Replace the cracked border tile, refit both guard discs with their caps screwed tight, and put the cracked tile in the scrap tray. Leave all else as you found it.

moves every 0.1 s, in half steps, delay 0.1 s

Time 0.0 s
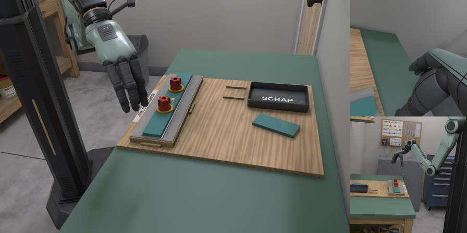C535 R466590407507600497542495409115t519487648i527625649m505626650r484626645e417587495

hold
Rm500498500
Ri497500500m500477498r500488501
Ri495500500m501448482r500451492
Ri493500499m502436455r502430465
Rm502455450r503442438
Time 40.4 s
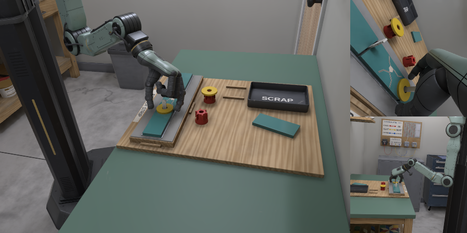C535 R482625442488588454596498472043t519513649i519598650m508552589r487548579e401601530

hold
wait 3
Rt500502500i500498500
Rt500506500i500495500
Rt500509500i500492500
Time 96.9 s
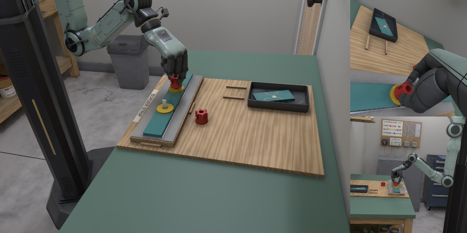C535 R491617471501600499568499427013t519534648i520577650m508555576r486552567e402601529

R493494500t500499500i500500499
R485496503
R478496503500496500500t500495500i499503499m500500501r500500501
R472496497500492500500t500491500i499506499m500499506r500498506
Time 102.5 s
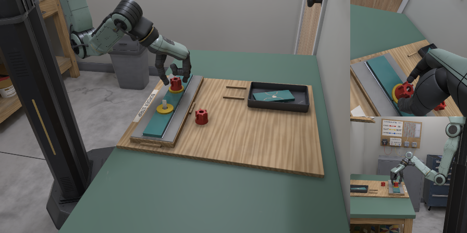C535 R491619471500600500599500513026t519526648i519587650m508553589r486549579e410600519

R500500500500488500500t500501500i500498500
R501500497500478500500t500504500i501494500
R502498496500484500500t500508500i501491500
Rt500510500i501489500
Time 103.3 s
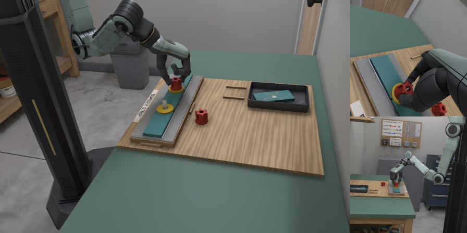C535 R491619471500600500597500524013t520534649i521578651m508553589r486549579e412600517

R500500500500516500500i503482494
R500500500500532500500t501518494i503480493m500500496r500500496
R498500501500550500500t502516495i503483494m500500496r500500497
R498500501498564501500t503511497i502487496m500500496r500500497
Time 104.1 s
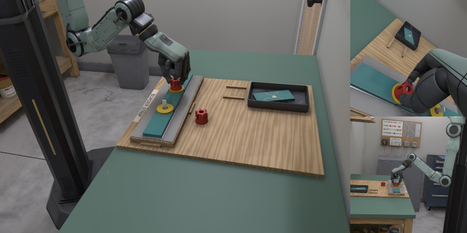C535 R491619471499600500589501455010t519535648i521576650m509553579r486550571e404601527

R500498500498558501500t504525492i504474490m500501497r500501497
R500500500500550500500t505526491i504473489r500501498
R500500500500536500500t506528490i505472489r500501499
R497498499498524501500t508528490
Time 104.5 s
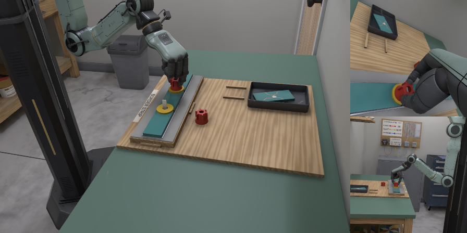C535 R492619471500600500563500423010t515536648i521575649m509554576r486551568e402601529

hold
R497498499500504500500t511528490i504472489
hold
hold
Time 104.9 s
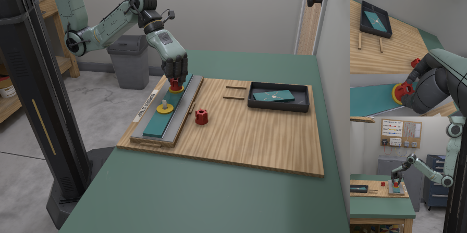C535 R492619471500600500558500418009t515536647i522575650m509554576r486552567e402601529

Rt506516496i502484495
R497500499502502499500t501502500i501498500
Rt500499500i501500500
Ri500501500
R499500498t501499500
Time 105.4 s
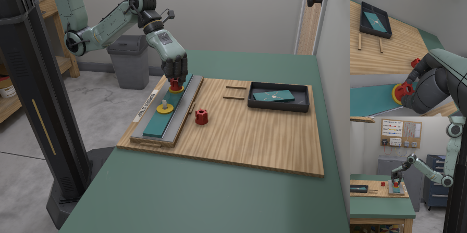C535 R492619471501600500557500418012t514535648i522576650m509554576r486552567e402601529

R499496498i499501500
R497480499t501496500i499505500
R499460496t504491500i498510499m500499506r500498505
R508456480500498500500t505486500i497514499m500499507r500499506
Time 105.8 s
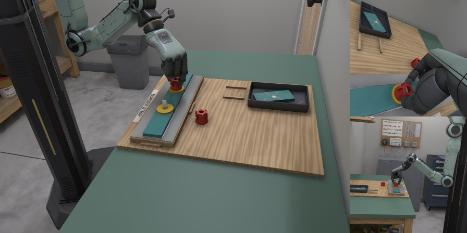C535 R492618471501600500557500418015t514533648i522579650m509554576r486552567e403601528

R519464463t504488501i498514500m499500507r500499506
R532486440501498502500i499508501m499500507r500499506
R541504424498496501500m500500507r500499506
R543516418r500499505
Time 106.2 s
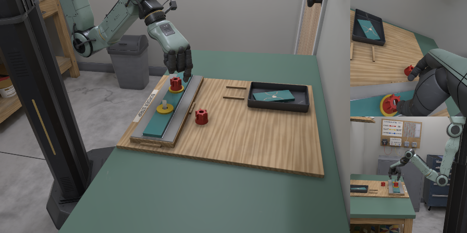C535 R495610463500600501558500418037t519518649i519595650m508553584r487550575e413600522

R542520419500498500500
R540524420500498500500
R538526424497498499500
R532526440
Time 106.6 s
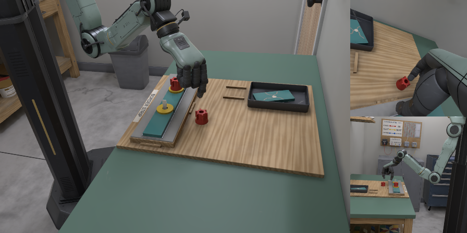C535 R505615445499600501560501420037t519518649i519595650m508553589r487549580e423597512

R523520458
R510510479
hold
hold
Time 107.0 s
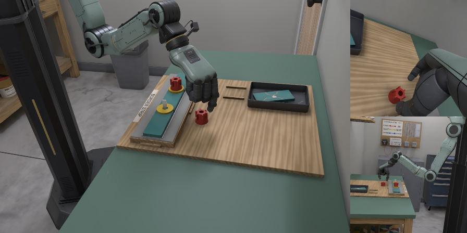C535 R510619434499600500560501420037t519518649i519595650m508553589r487549580e428595507

hold
R501502502500498500500
R500512500t500504500i500496500
R500530500t500507500i500492500
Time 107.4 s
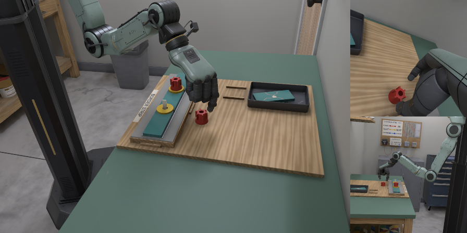C535 R510619435500600500560500420037t519518649i519595650m508553589r487549580e427595507

R498538501t500510500i500490500
R498534501t500511500i501489500
R500526500t500510500i501489500
R500518500t500510500i501493500
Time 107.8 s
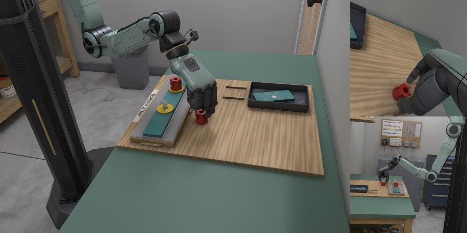C535 R510626435500600500561500421022t519528649i520584650m508553589r487549580e425596509

R501510502t500504500i501494500
R501504502t500499500i500498500
Rt501509497i502487496m500500499r500500498
Rt502521493i503478492m500500496r500500496
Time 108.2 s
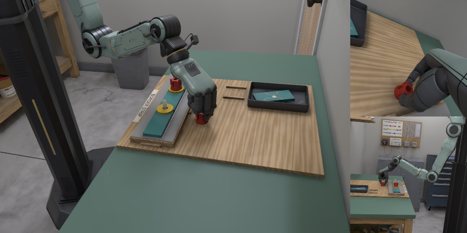C535 R510629435500600500561500421013t519533649i521578651m508553589r487549580e425596509

Rt503526492i504476491
Rt503528490i505474490m500500496r500500496
R496484501500498500500t503529490i505473490m500500496r500500497
R491458501500496500500t503528490m500500496r500500497
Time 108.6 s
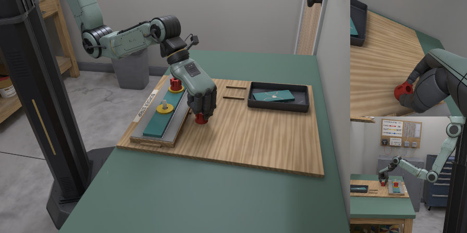C535 R510629435500600500561500421010t519535648i522575650m508553585r487549575e425596509

R475438505500488500500t504527491m500500496r500501497
R447430511500480500500t505525492i502474490m500500496r500501497
R422438516500476500500t505522493i502476491r500501497
R407452519500474500500t505521493i502479492m500500497r500501497
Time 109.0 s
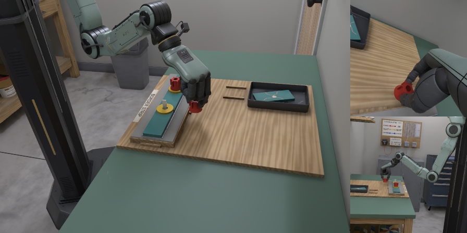C535 R504617436500600499568500426009t519536648i522575650m508553580r487550571e423597509

R411472522503476501500t504519494i503481493m500501497r500501497
R427490518504482502500t503518495i502482494r500501498
R453500510501488502500t502520494i502481493r500501499
R481502503t502522493i503479492
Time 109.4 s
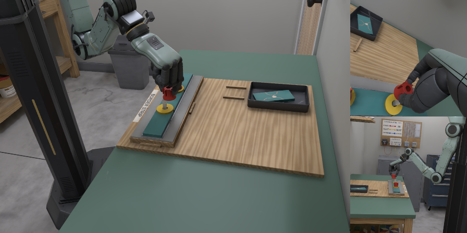C535 R485610440501600500579499439011t521535648i521575650m508554576r486551568e414599513

hold
Rt503524492i504478492
R500500500501500502500t503526491i504476491
R500500500i505475491
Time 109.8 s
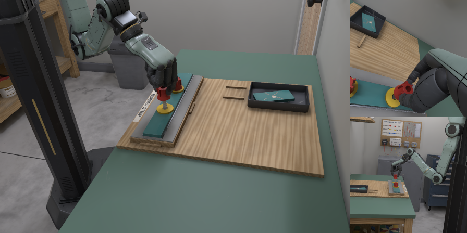C535 R483610441500600500581499441010t520535648i521575650m508554576r486552567e413599514

hold
R498504501
R498510504496500498500
R498516504
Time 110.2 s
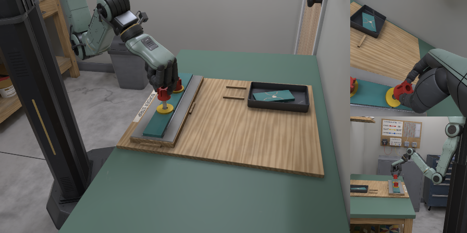C535 R482610441500600500581500441010t520536648i525575650m508554576r486552567e413599513

R497518502t504524492i500475490
R498520501
R500520500
R500516500t504523493i504477492
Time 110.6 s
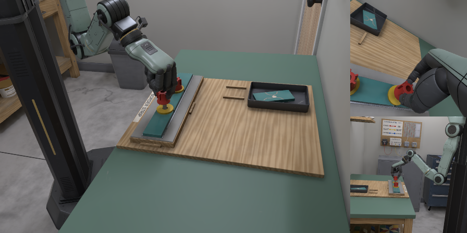C535 R482614441501600498581498441010t520536648i521575650m508554576r486552567e410600517

R500510500
R500506500499508498500
R500504500500524500500t502523493
R501504502500540500500t502522493i504478492
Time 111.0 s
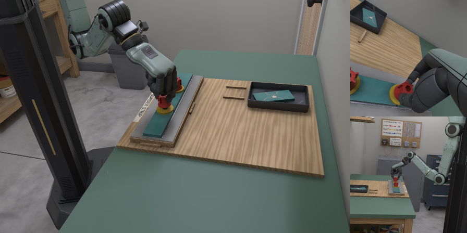C535 R482617441501600498579498439010t522535648i521575650m508554576r486552567e409600518

R499502503500554500500
R499500503500554500500t502520493i503478492
R499500503498546501500
R499498503498532501500
